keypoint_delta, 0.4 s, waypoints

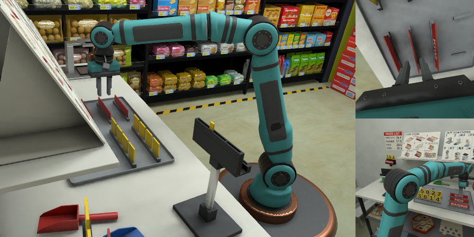R -228 576 1218, 0 100 0, -88 0 -48, 25. Camera 678, 5 48 88, 100 -10 0

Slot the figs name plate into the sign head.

R501559499495500498503500502
